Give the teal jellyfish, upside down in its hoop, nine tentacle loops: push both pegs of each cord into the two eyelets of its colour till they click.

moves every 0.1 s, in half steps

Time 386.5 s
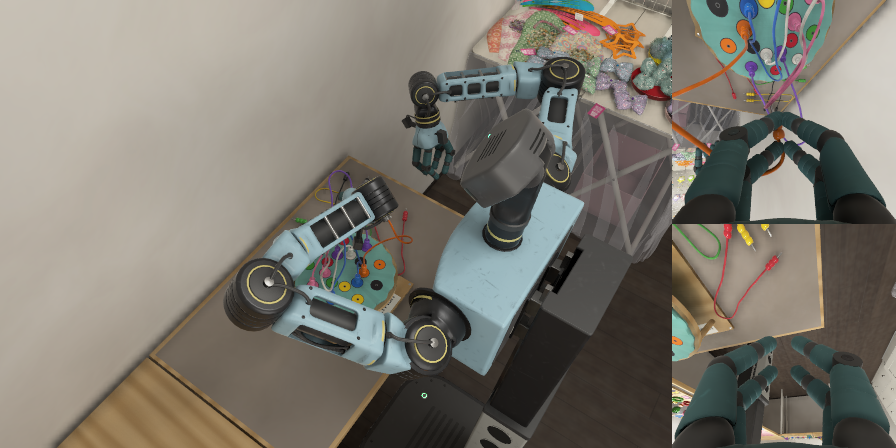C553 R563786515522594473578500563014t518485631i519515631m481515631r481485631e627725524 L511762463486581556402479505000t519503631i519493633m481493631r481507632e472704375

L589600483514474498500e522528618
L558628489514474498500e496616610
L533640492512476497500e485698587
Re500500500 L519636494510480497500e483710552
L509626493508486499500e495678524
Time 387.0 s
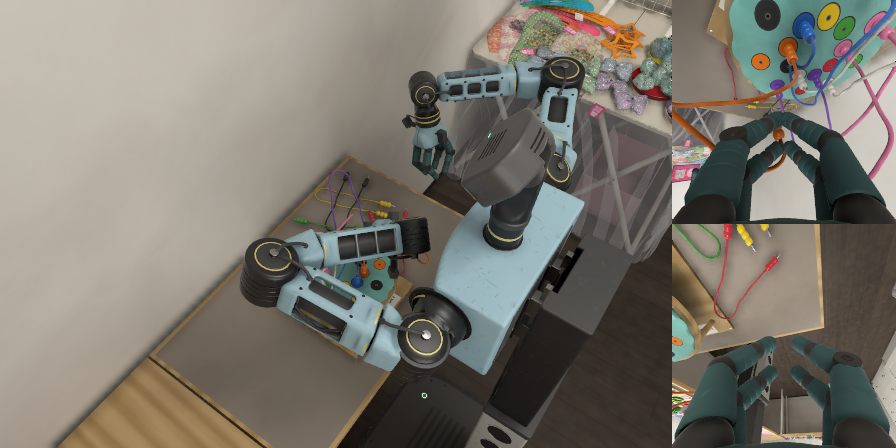C553 R563786515522594473578500563014t518485631i519515631m481515631r481485631e626725524 L525785461476577560403481486000t519503631i519493633m481493631r481507632e472724394

L505602493e504636502
L505578493e503600490
L503550494e503566488
Le501536490
hold
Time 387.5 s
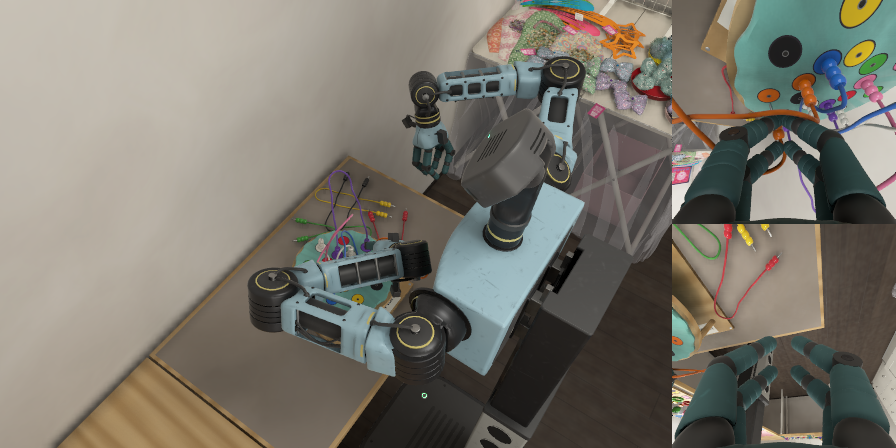C553 R563786515522594473578500563014t518485631i519515631m481515631r481485631e627725524 L526799461474575560403481482000t519503631i519493633m481493631r481507632e473744394

hold
hold
hold
hold
L500504498e500510496
L500508498e503520494
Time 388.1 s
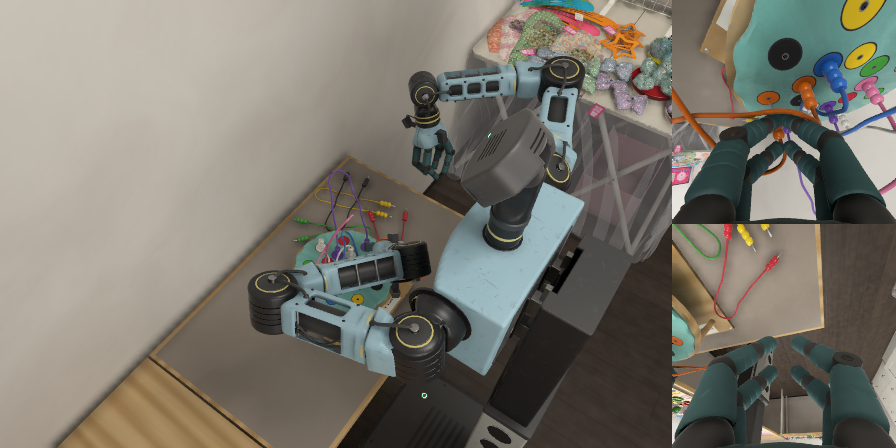C553 R563786515522594473578500563014t518485631i519515631m481515631r481485631e626725524 L526800461474575560403481482000t519503631i519493633m481493631r481507632e473745394

L500512500e503526492
L500514502e503530490
L500514500e503524492
L500512496e503516494
Le502510496
